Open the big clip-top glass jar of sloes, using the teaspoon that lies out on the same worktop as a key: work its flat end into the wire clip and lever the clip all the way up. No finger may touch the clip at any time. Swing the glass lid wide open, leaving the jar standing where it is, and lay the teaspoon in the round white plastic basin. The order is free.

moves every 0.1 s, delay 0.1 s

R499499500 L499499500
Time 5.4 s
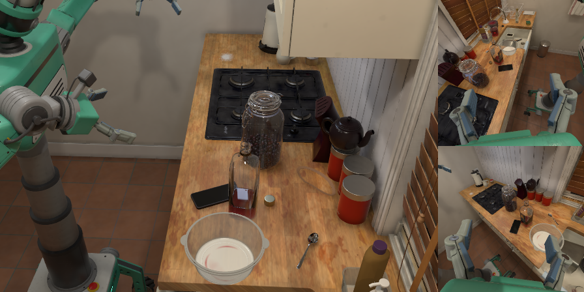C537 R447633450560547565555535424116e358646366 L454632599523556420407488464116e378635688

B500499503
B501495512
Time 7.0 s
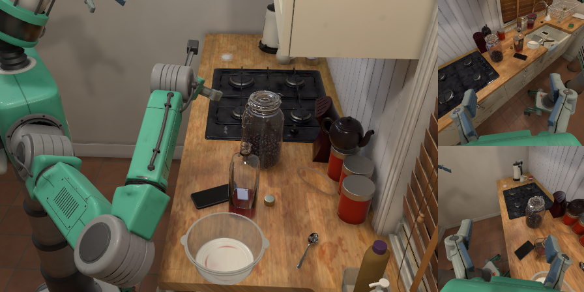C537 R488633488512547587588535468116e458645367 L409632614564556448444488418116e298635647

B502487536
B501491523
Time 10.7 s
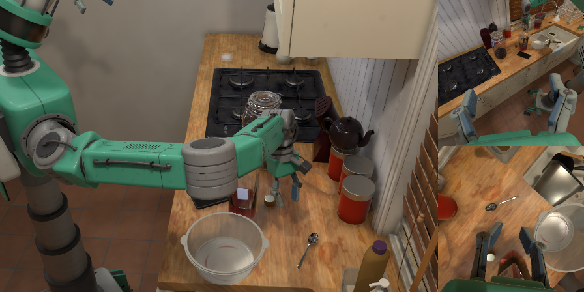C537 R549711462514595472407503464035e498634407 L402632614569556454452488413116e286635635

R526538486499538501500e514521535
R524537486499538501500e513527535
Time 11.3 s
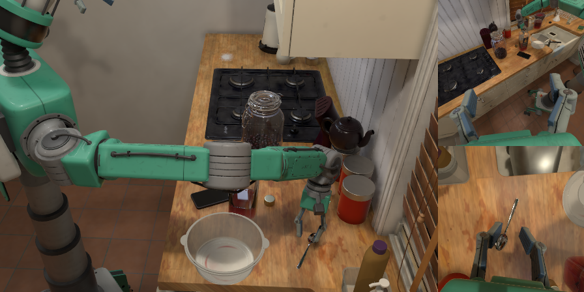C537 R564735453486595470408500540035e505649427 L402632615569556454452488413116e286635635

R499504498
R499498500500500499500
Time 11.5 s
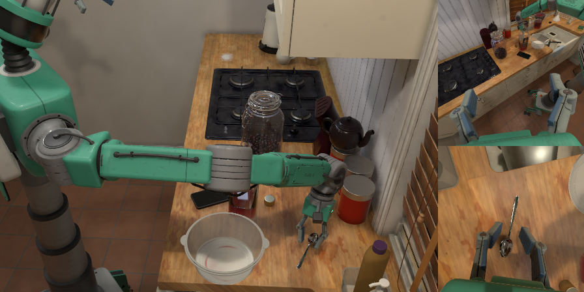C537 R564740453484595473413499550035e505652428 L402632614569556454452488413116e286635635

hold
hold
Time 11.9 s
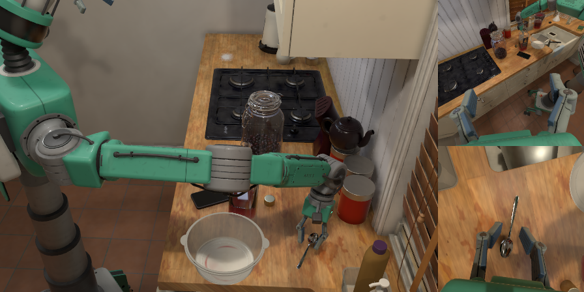C537 R564740453484595473413500550035e505652428 L402632614569556454452488413116e286635635

R498497499
R498496499
hold
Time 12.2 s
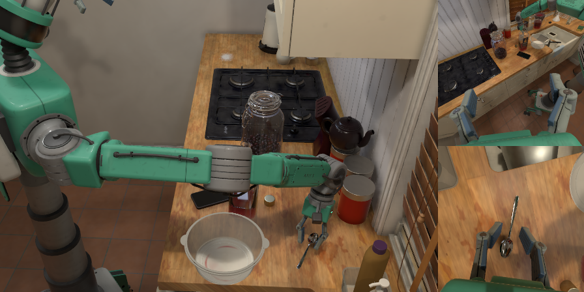C537 R564739453484595473413500550035e505652428 L402632614569556454452488413116e286635635

hold
R498498499
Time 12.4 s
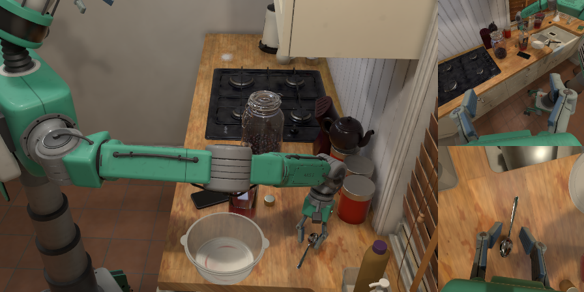C537 R564739453485595473413500550035e505652428 L402632614569556454452488413116e286635635

hold
R498500499
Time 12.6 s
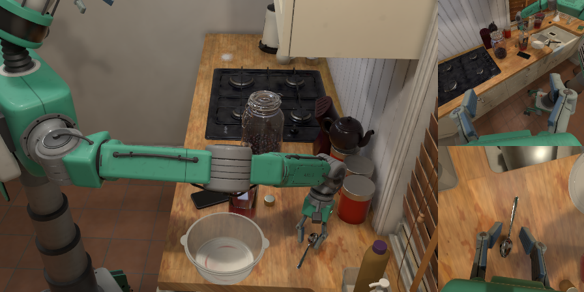C537 R564739452484595473413500550035e505652428 L402632614569556454452488413116e286635635

R497505498
R496510498
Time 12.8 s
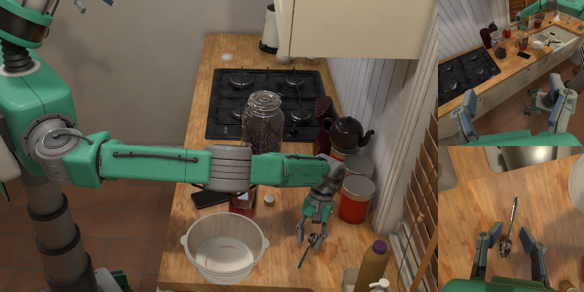C537 R564739452485595473413500550035e505652428 L402632614569556454452488413116e286635635

R496512498
R497511498
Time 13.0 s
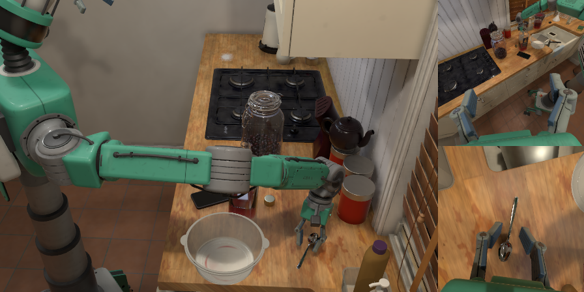C537 R563742452484595473413500550035e505653428 L402632614569556454452488413116e286635635

R498509498
R498505499
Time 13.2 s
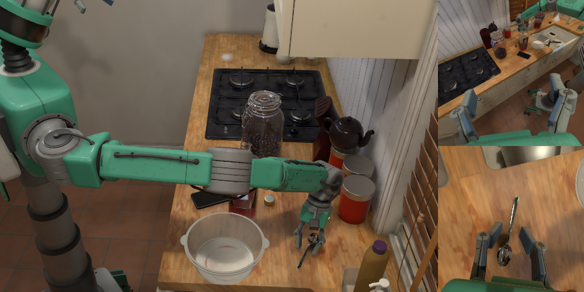C537 R563745452484595473413500550035e505654428 L402632614569556454452488413116e286635635

hold
hold
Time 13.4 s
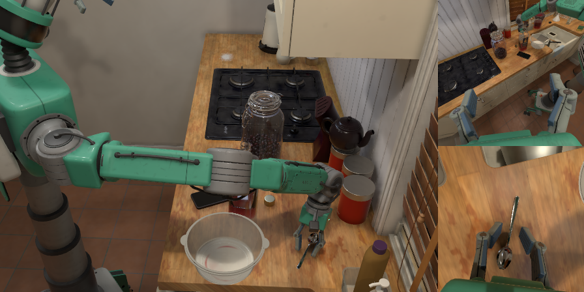C537 R563746452484595473413500550035e505655428 L402632614569556454452488413116e286635635

R499499499501501500465
hold
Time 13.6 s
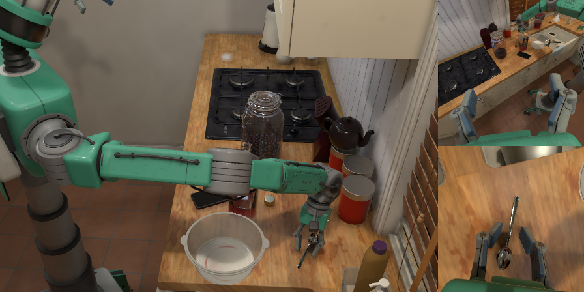C537 R563746452484595473413500550035e505655428 L402632614569556454452488413116e286635635

R499498499500500500500
hold
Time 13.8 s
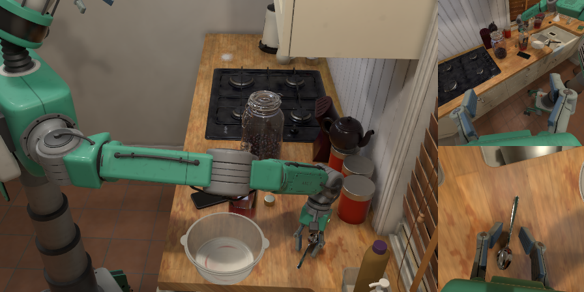C537 R563746451484595474414499550026e505655428 L402632614569556454452488413116e286635635

R498498500
hold
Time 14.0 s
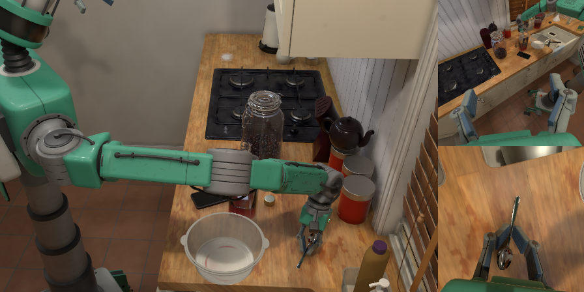C537 R563746451484595473413500550006e505655428 L402632614569556454452488413116e286635635

R499497500
R500488502499496500500
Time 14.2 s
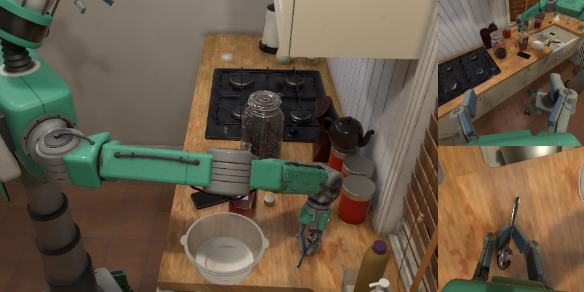C537 R563746452484595473413500550006e505655428 L402632614569556454452488413116e286635635

R500477506498491501500
R501470511497487502500e501491508
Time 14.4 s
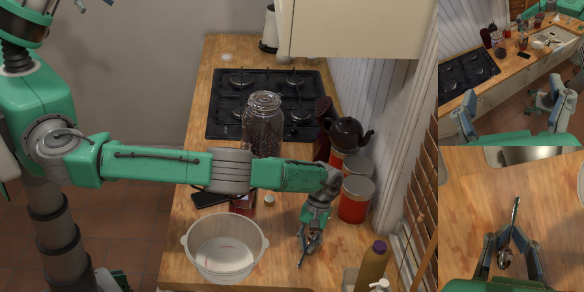C537 R563743452485595472412500547006e505654428 L402632614569556454452488413116e286635635

R501471514496486502500e501491513
R501480512497490501500
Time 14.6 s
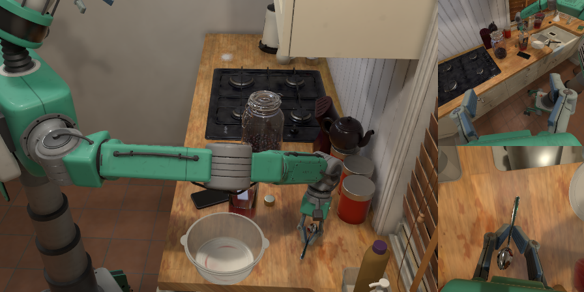C537 R564737455487594469408499538006e506651429 L402632614569556454452488413116e286635635

hold
hold
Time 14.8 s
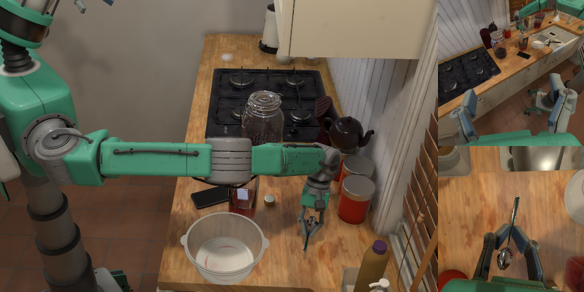C537 R564734457488593466405500532006e506649431 L402632615569556454452488413116e286635635

hold
hold
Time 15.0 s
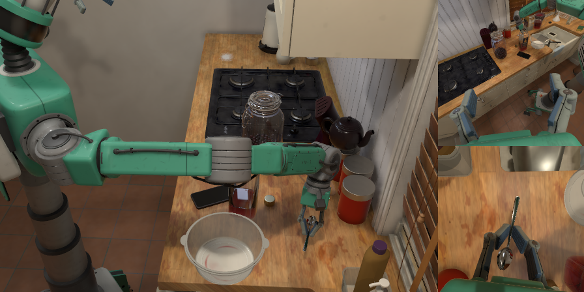C537 R564734457488593466405500532006e506649431 L402632615569556454452488413116e286635635

hold
R500489508499495501500
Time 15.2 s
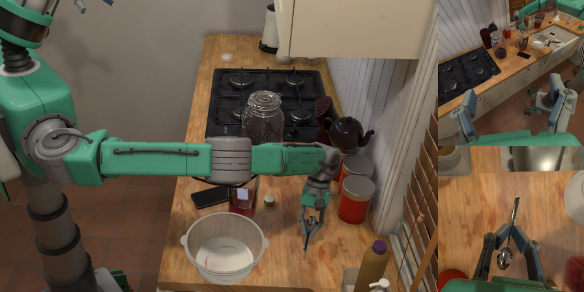C537 R564734457488593466405500532006e506649431 L402632614569556454452488413116e286635635

R501478518498488501500
R501468531496481501500
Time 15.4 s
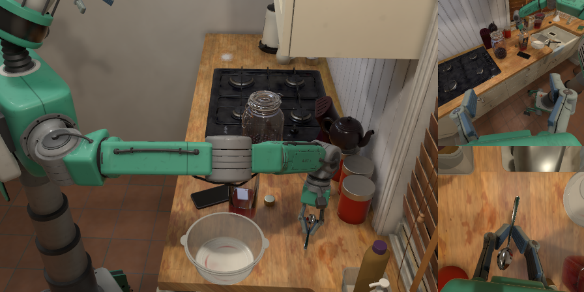C537 R564732459489593465404499528006e506649432 L402632614569556454452488413116e286635634

R500463538494477501500
R497461544493475501500
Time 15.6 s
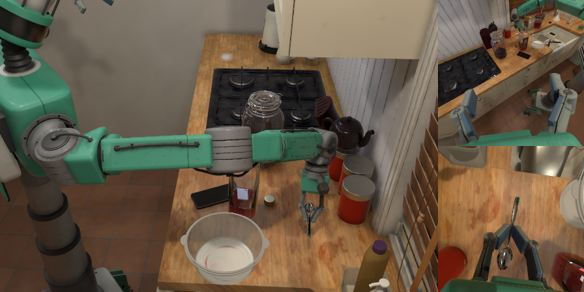C537 R565726466494592461401499513006e506646436 L402632614569556454452488413116e286635634

R495462545493474501500e497485533
R491465545492474500500e495485531
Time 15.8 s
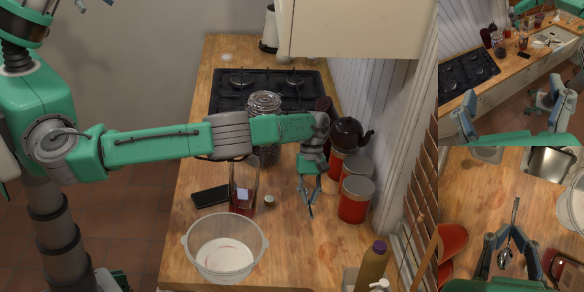C537 R565718475501590456400499495006e505641443 L402632614569556454452488413116e286635635

R487467545492474499500e494483530
R481469545491473498500e492480528
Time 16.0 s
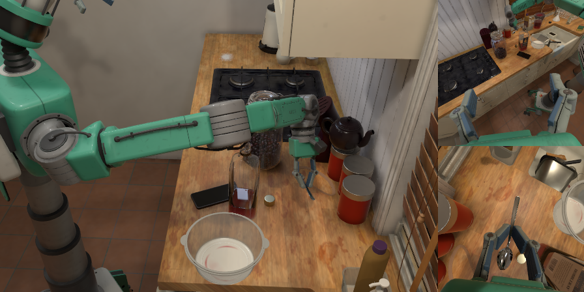C537 R563711485510587451403498477006e505638448 L402632615569556454452488413116e286635635

R477471544491472497500e491478525
R471475541490472496500e490479521
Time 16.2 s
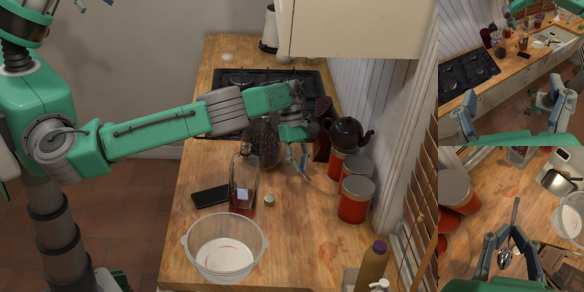C537 R559705494521583449409497458006e503633453 L402632615569556454452488413116e286635635

R466478539491473494500
R460484536491473493500
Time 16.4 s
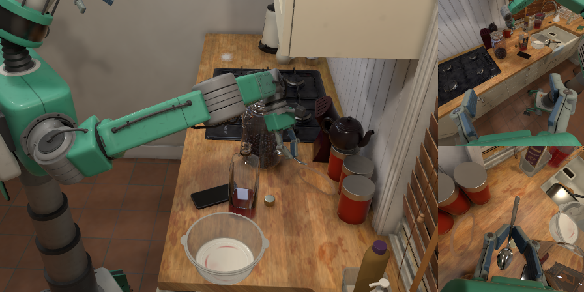C537 R553700503534579449419496441006e501628457 L401632615569556454452488413116e286635635

R456487533491473492500e487479520
R453493530492473491500e487483520
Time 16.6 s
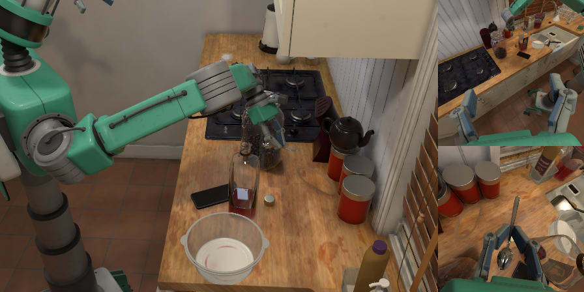C537 R544697511548573452432496426006e498623461 L401632615569556454452488413116e286635635

R451499527493474490500e487486522
R450505523494475489500e486490526
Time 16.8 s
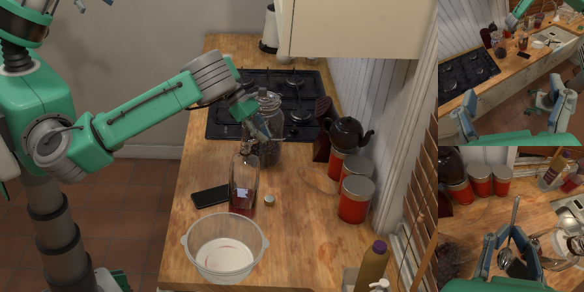C537 R534696517562567459448496415006e496618465 L401632615569556454452488413116e286635635

R450509521495475488500e486495530
R451516519496475487500e485501535
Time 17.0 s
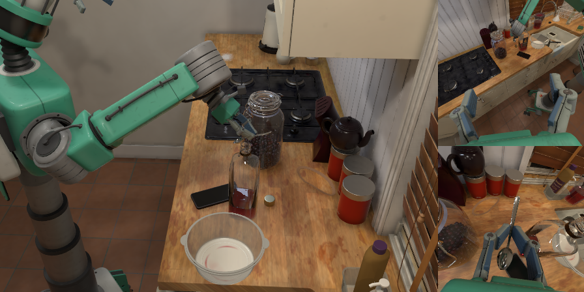C537 R524698522574559468463496407006e493616469 L401632615569556454452488413116e286635635

R454521519497476487500e485508540
R460528518498476487500e485518543
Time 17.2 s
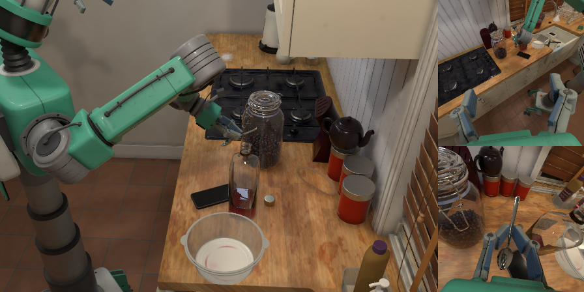C537 R514701527584551481480496402006e490615476 L401632615569556454452488413116e286635635

R468534520500476487500e485526543
R482538521501476487500e487533539
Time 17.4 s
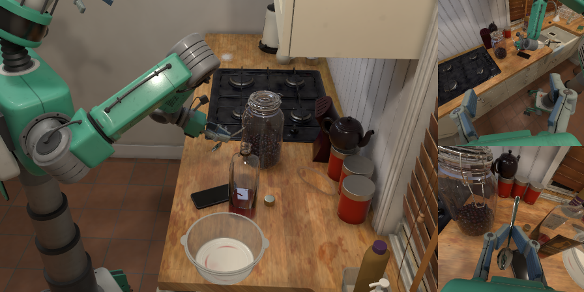C537 R506708531591542495497496400006e487618485 L401632615569556454452488413116e286634635

R495539521501478489500e490536532
R507530518501482491500e495529520
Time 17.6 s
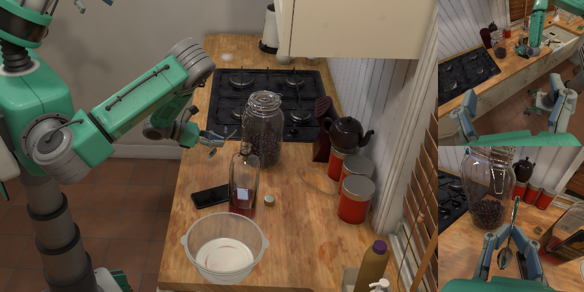C537 R503716536594534511513496401006e484625493 L401632615569556454452488413116e286635635

R513520513501486494500
R514509508501490496500
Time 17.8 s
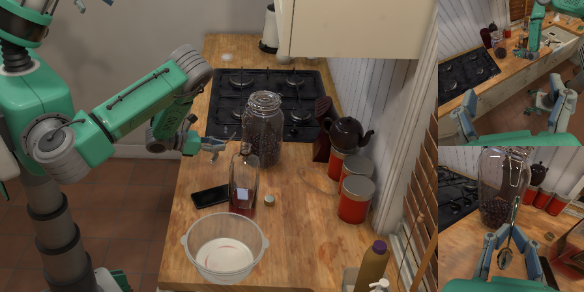C537 R505722540593528522525495403006e482631498 L401632615569556454452488413116e286634635

R511503504501493498500
R506500501
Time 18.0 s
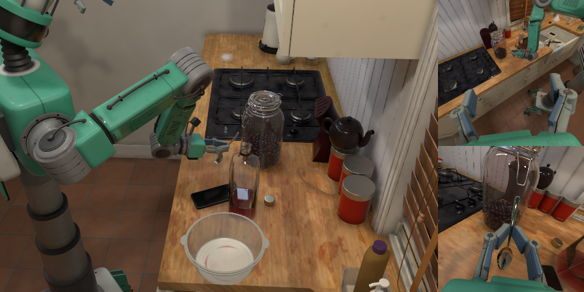C537 R507724542592525529531495405006e482634499 L401632615569556454452488413116e286634635

hold
R501498498
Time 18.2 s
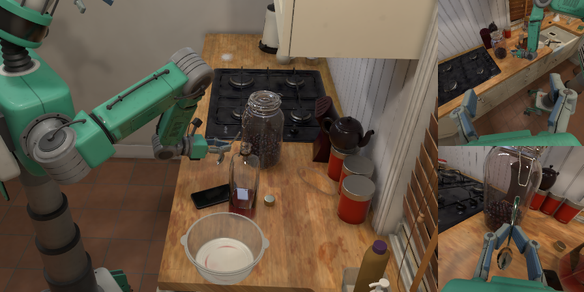C537 R508724542592525531533495406006e483634498 L401632615569556454452488413116e286634635

hold
hold
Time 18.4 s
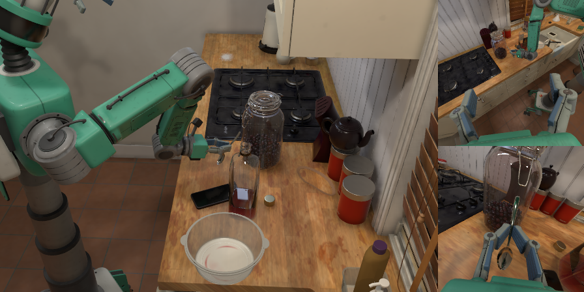C537 R509724542592525530533495406006e483633498 L401632615569556454452488413116e286634635

hold
R500499498
R501499498
hold
